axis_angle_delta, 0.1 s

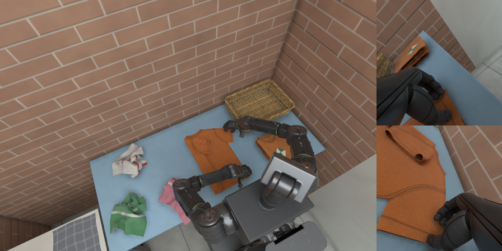R 589 -211 14, 10 -9 -99, 71 70 1, 25, tips 12 20 104, 18 58 105, 3 57 105, -10 58 102, -23 60 92. L 269 -133 13, 1 0 -100, 1 100 0, 27, tips 12 -19 104, 18 -59 105, 4 -58 105, -11 -57 102, -23 -59 91. Base. Camera -11 277 1328, 50 -17 -85, -42 -90 -7

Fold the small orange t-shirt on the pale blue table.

right position: 0.3 0.3 -0.3; rotation: -0.65 0.74 -0.18 0.3; gripper: 1.7; thumb: 0.0 0.4 0.0; index: 0.0 -0.6 0.0; middle: 0.0 -0.5 0.0; ring: 0.0 -0.5 0.0; little: 0.0 -0.5 0.0
left position: 0.0 0.5 -0.2; rotation: -0.13 0.93 0.33 0.1; gripper: 1.9; thumb: 0.0 -0.4 0.0; index: 0.0 0.4 0.0; middle: 0.0 0.5 0.0; ring: 0.0 0.6 0.0; little: 0.0 0.5 0.0
base: 0.0 0.0 0.0
